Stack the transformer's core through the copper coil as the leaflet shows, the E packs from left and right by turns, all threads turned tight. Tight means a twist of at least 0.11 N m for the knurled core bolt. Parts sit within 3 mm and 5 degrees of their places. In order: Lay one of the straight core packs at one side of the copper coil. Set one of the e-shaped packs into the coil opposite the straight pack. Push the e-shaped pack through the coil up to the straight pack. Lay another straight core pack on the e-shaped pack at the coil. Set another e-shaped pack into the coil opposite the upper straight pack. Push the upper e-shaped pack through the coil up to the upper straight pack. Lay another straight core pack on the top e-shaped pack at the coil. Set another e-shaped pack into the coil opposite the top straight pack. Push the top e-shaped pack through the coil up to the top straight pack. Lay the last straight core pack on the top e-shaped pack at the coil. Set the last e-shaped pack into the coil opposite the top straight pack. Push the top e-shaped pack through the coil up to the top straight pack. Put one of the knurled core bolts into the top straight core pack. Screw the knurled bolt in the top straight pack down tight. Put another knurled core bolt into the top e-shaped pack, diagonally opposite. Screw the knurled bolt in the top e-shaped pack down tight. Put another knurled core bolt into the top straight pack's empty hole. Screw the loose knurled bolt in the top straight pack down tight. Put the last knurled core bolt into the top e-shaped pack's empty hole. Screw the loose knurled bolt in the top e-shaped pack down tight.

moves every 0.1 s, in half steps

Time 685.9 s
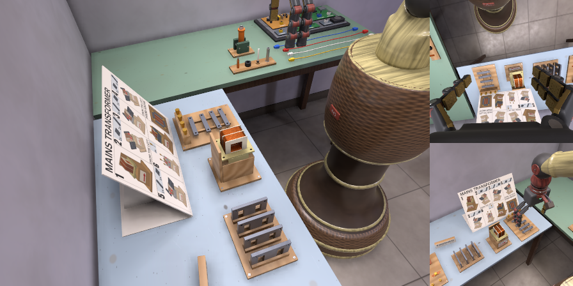C547 R538575409500600500518500402132e628459438

R502498502
B503496501
B511487503
R499496506 B522474506
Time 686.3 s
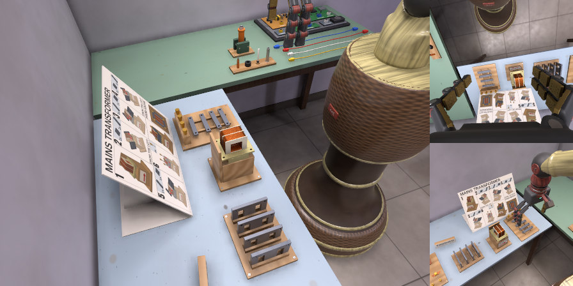C547 R536574410500600501519501402132e625459440

B531465508
B534460509
B532463508
B525471507
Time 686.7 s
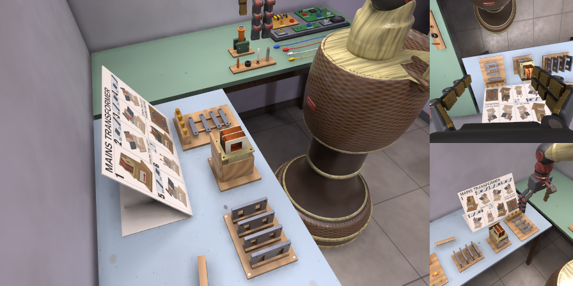C547 R519575422501600500521500402132e610459451

B514484504
hold
hold
hold
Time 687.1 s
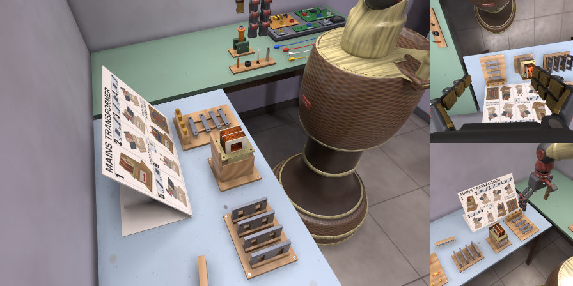C547 R519574422500600500522500402132e607459455

hold
hold
hold
hold
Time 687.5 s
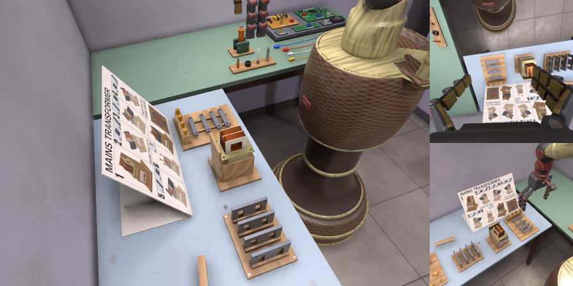C547 R517575422501600500521500402132e606459454

R506496501
hold
hold
R499508504500494500460
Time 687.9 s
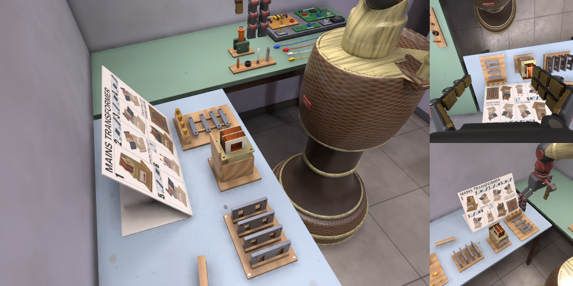C547 R518575422500600500522500402132e606459454

R497522504502484500460
R493544505504470499460
R489564504506458499500
R485584505506446499460
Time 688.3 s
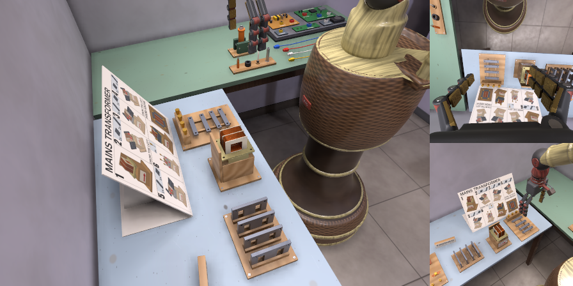C547 R516585422501600504544503410118e600461452

R484596507506438499460
R484600509506434499460
R484602507505434497460
R484602507505432497460
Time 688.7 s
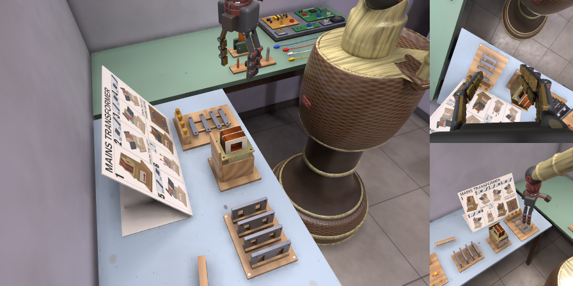C547 R512607423501600508580504440082e586466446

R482602507503432496460
R482602507502432498460
R482602509502432498460
R482600509500432498466
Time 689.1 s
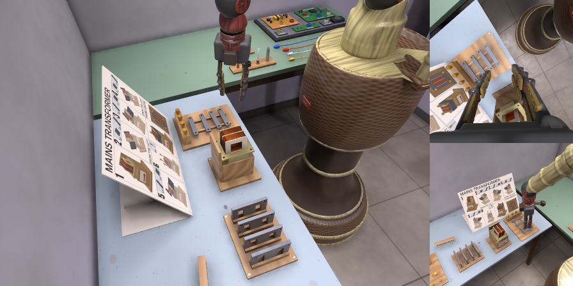C547 R508628424499599511599502484045e571475441

R484600507501434496500
R486592508500442498500
R486578508500450500500
R491552506498462500500
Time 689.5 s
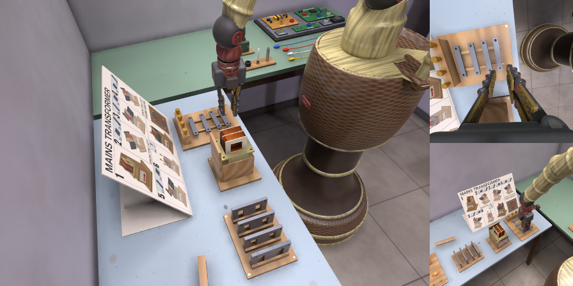C547 R505647425498599510597499524025e557486437

R495532505498476500500
R498512502
R502502502500496502500
hold
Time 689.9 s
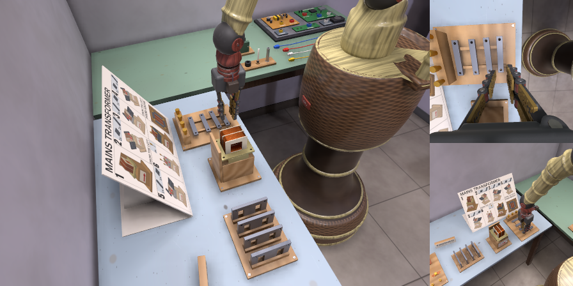C547 R504650426497600509595500531025e554489436

hold
hold
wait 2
R501496504
hold
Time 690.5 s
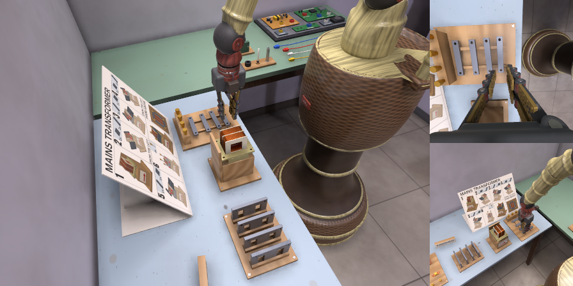C547 R504650426497600509595500531025e554489436

hold
R502496502
hold
R502498502499500504500
R506502503496500511500
R508506503495500517500
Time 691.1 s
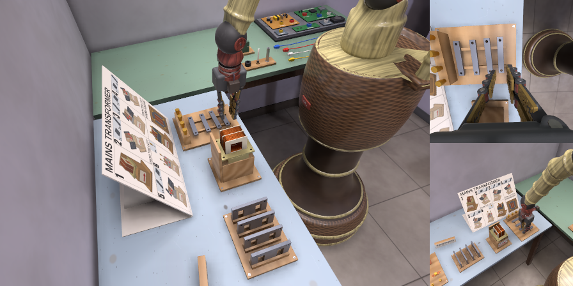C547 R504650426494599509595503531025e555488437

R509506504494500521500
R508504501492500521500
R508504501492500521500
R508504503492500521500
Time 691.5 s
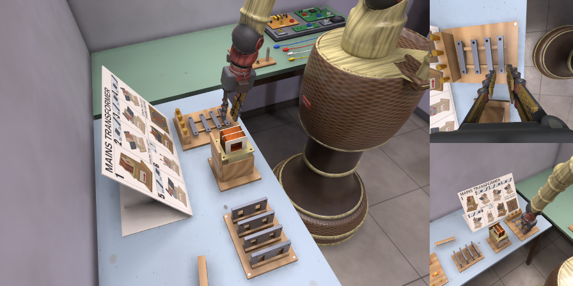C547 R506652426480598504593518531025e562489439

R508508501494500519500
R502514500496500511500
R498522500
R496524501
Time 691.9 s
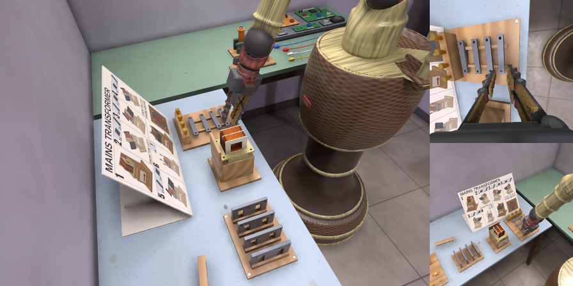C547 R506655426471596501591527530025e571495442

R498520502
R504508503
R506500503500500500500
R504498503503500492500
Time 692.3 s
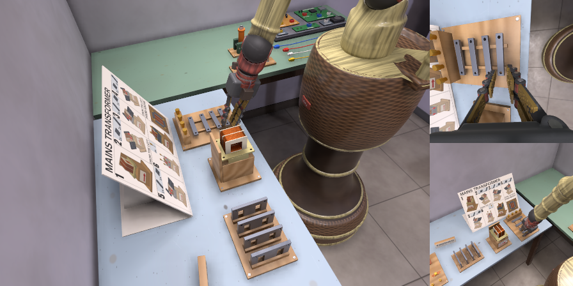C547 R506658426471596501592527530025e570498441

R502498502505500485500
R498500502506500479500
R498502502509500475500
R500504502510500469500e427506474
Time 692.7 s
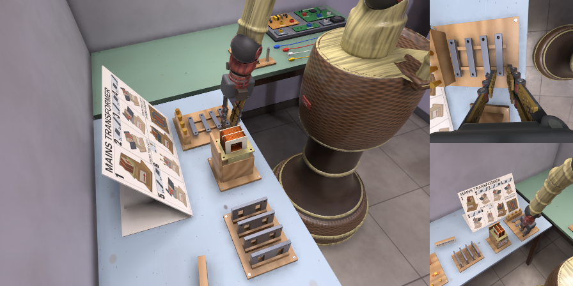C547 R505658426485599505594513531025e554493436

R502504500509500473475
R502498498503500484500
hold
hold
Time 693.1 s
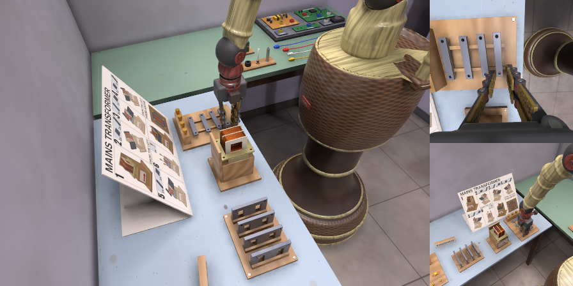C547 R506659426497600509595500531024e549494434

hold
hold
hold
hold
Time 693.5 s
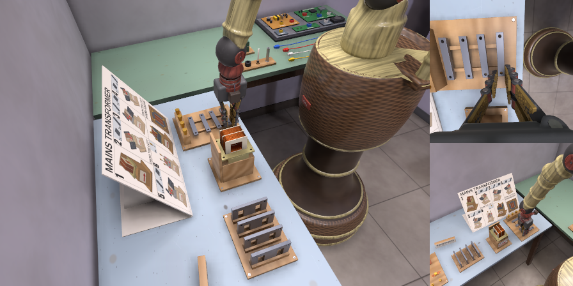C547 R506659426497600509595500531015e549495434

hold
hold
R502486502
R502472500500498500500
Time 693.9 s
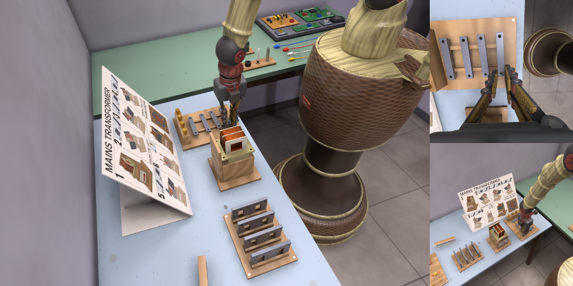C547 R505658426497600509595500531015e549494434

R505450497500490502500
R508434491499478504500
R512422482497460506500
R515420474497448506500
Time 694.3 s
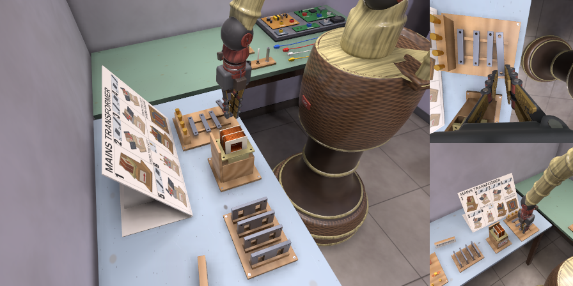C547 R507645423492599507587503550015e558485436

R516430468499440504500
R516446466502434500500
R519462465502430498500
R517470462502430498500
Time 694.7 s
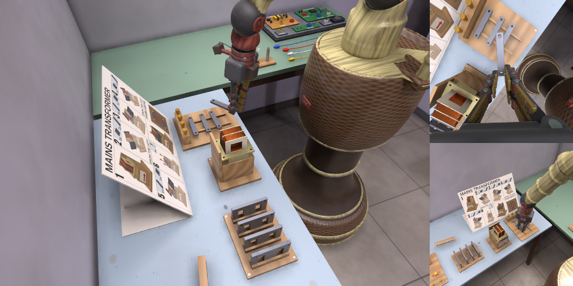C547 R510635415489599503555503584015e568477436

R519472461502430498500
R518474459502428498500
R517480454502428498500
R515488450502430498500
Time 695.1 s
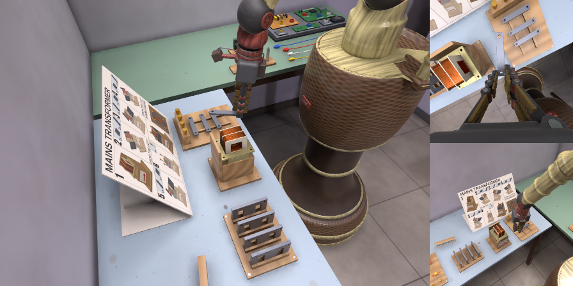C547 R514631406489599500507501600015e572475434

R510496447502436498500
R507500450500444498500
R505502462500460500500
R504502476498474500500
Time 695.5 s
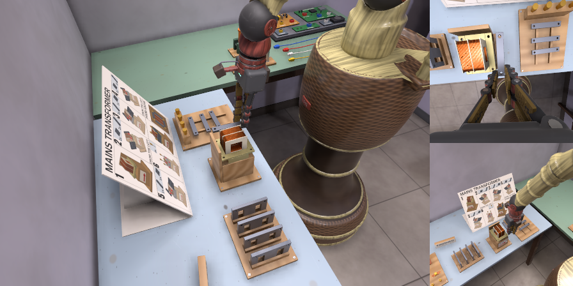C547 R515632396490600498472499596015e572476430

R504500491
R502498498500496500500
hold
hold
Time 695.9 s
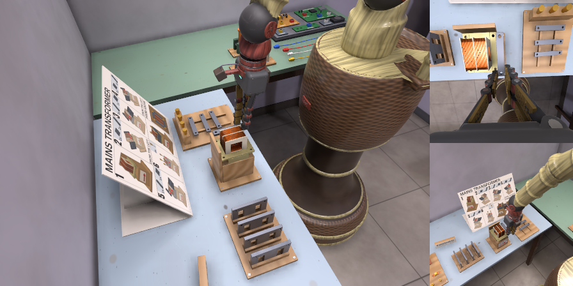C547 R515632395491600498469499595015e572476429

R503502492
R505506485500500502500
R503510482
R500508488
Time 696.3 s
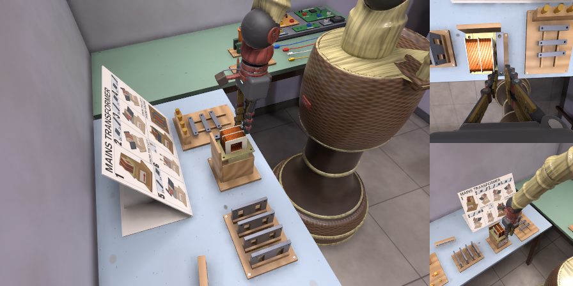C547 R515634392490600498469499595015e571477427

R498504491
R499502496
R500500500
R502500502500500500510
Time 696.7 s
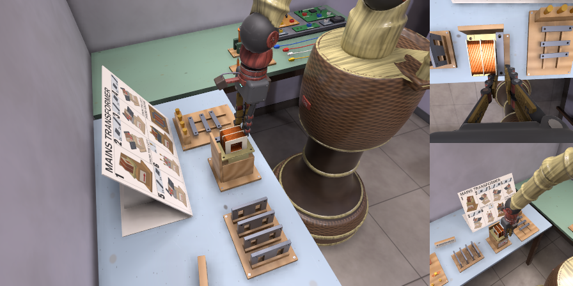C547 R515635391490600498469499595015e570478426

R502498502500500500508
hold
hold
hold
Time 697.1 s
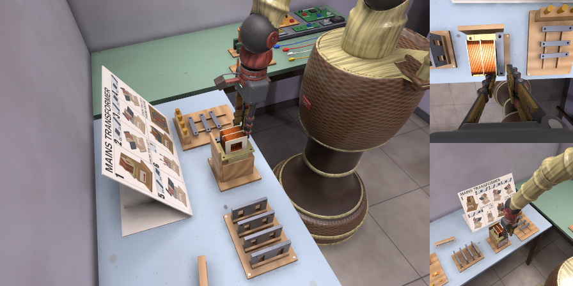C547 R515635391490600498469499595025e570479425

hold
hold
hold
R504486503
R508476501
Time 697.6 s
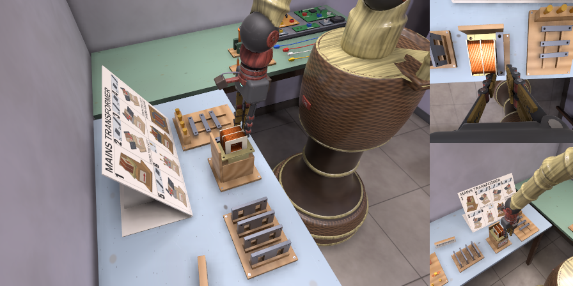C547 R515634391490600498469499595023e570478426

R527472497500496502500
R550474491503492505500
R563470467506490511500
R562468440505488517500
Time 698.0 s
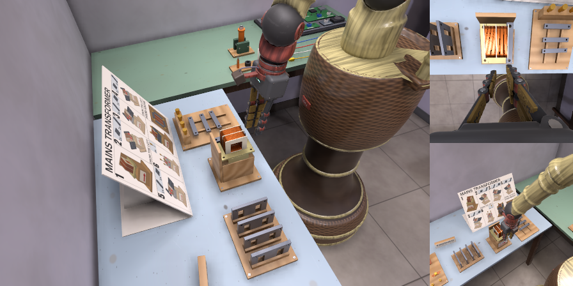C547 R525629386485599500464495593023e579474426

R546472417502490523500
R526482405497492526500
R502496399493498527500
R485510395487502524500
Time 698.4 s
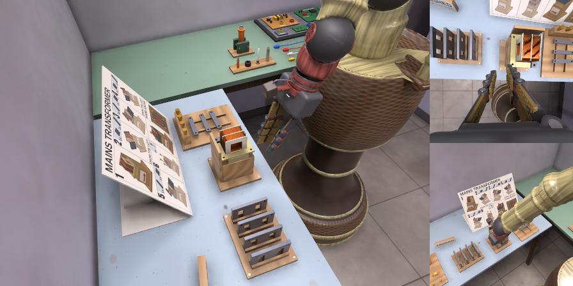C547 R529627366467594497462489592023e588475420

R470526397484506519500
R463538402483506517500
R461544415483508513500
R464540428482508509500
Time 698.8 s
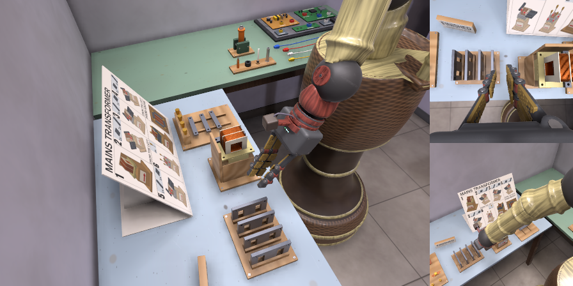C547 R521635347457590490467495594023e586487408

R473528450485506505500
R483516470489504504500
R492504488
R498500500
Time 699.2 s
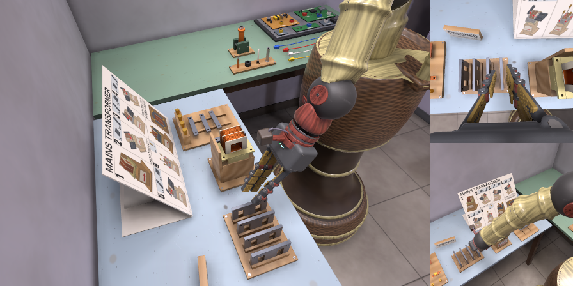C547 R518639340455588486469500595023e584494405

hold
hold
R501512504
R501526504
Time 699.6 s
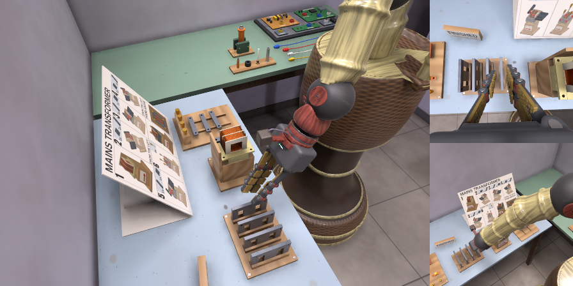C547 R518641341455588486469500595023e584495405

R503536505
R502532502
R503528505
R502518502
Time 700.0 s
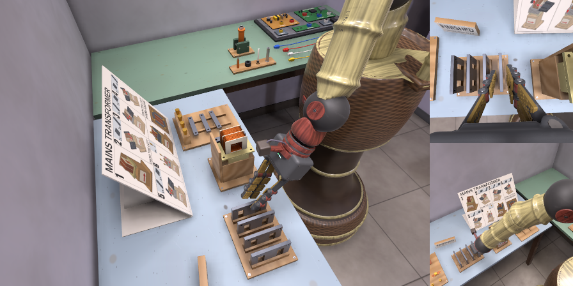C547 R518648341455588486469500595023e583500403

R502510502
R502504502
R502500502
hold
hold
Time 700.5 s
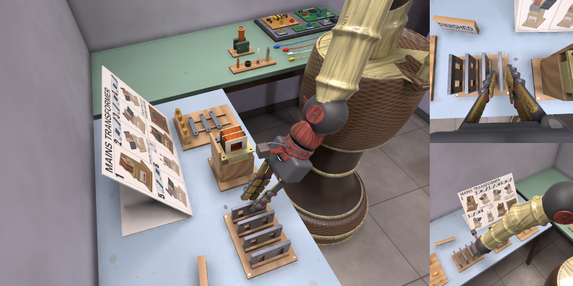C547 R518649341455588486469500595023e582502402

R502496502498498500477
hold
R502496502500500500500
hold
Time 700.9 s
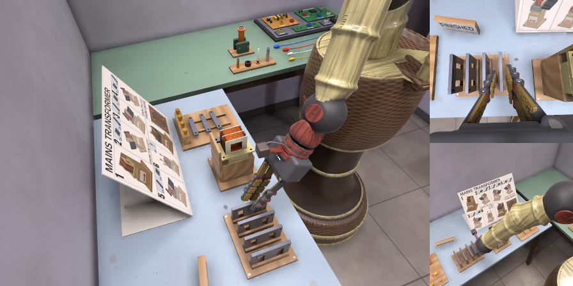C547 R518649341455588485469500595018e582502402

hold
hold
hold
hold
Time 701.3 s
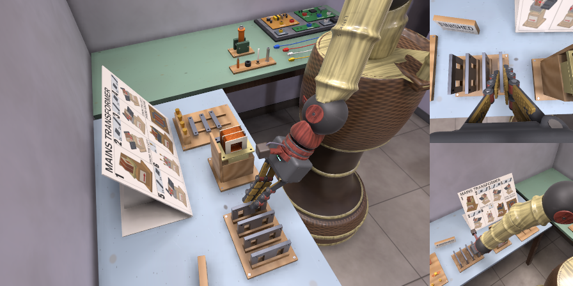C547 R518649341455588485469500595008e582502402

hold
hold
R501488504
R501478504
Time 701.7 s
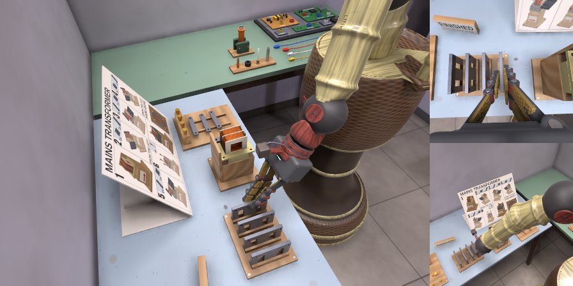C547 R518648341455588485469500595008e582501402

R502462502
R502452502500500502500
R504440503501498506500
R504434503506494513500
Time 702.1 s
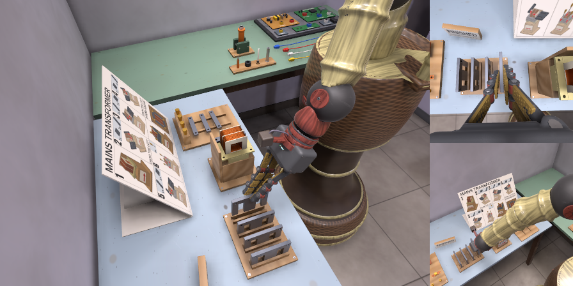C547 R518639341453587485468499595008e585496405

R506432503518490524500
R509438506529488532500
R511456508540488534500
R510474510548488535500
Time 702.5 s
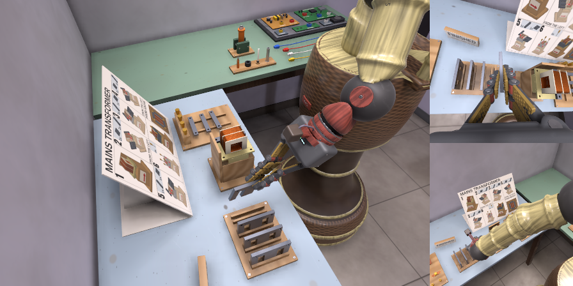C547 R520629342436577499463471588008e592492404

R508492512557490535500
R508498514561492534500
R509502516563496532500
R509502516564498530500
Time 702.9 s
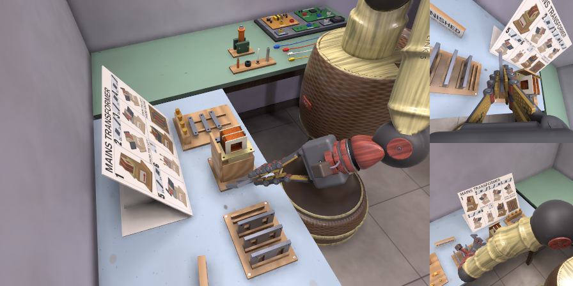C547 R521629344421556524471430565008e595502389

R509504516564504528500
R507508518564510526500
R502514521563518524500
R497520526561524521500
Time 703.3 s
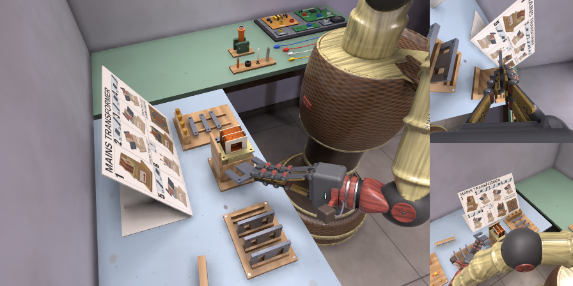C547 R522631347417525551489405528008e595523371

R495526528554526518500
R493528529542526514500
R493522525529520509500
R495512517517514505500
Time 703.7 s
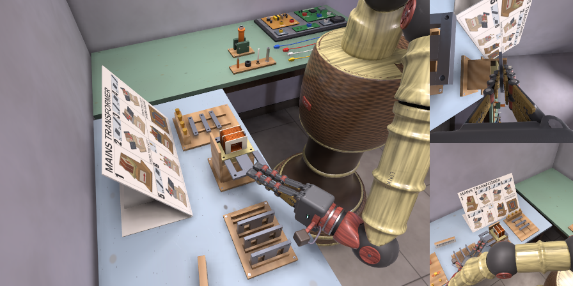C547 R520637352426502567499400502008e589546362

R498502510
R501498506
hold
R502496502502500500500
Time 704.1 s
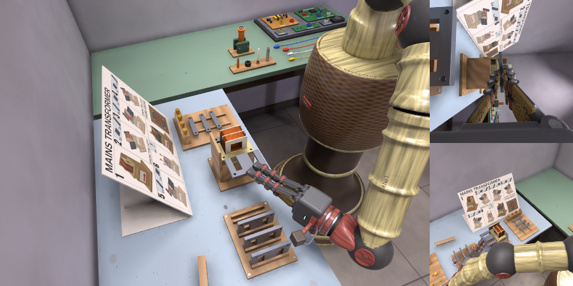C547 R520638353427500569500400500008e588549362

hold
hold
R500498510499500504500
R499500518
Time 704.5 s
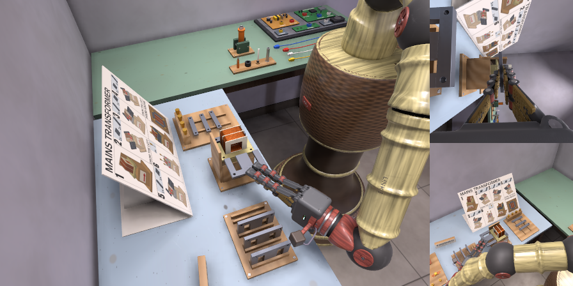C547 R520638353427500569501400500008e588550362

R496502522
R494500519
R491500517500500502500
R487498514
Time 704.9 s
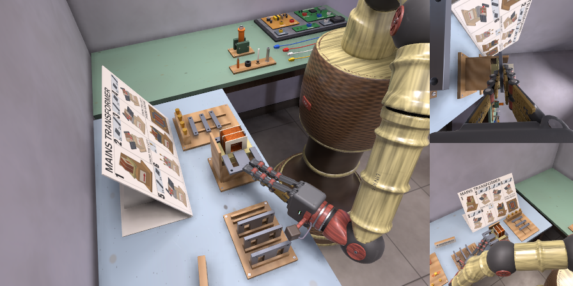C547 R518639357427499569502400500008e587550362

R489498514
R492496519
R492494523
R493494529
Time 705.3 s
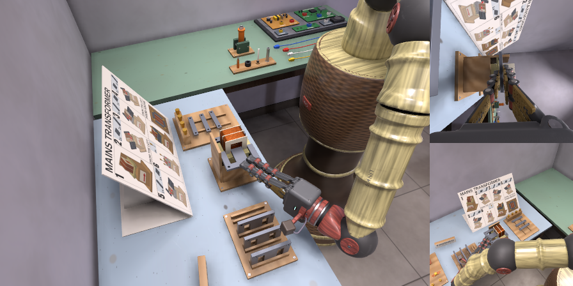C547 R516639360428499569501400500008e585549363

R493496529
R493498529502498500500
R494498523
R495498517502500502500
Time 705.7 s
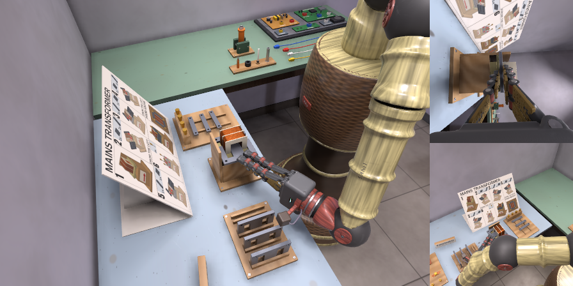C547 R515640365427499568501400500008e584547365

R498498510
hold
hold
R500498502500500500510
R500498502500500500507e501512504
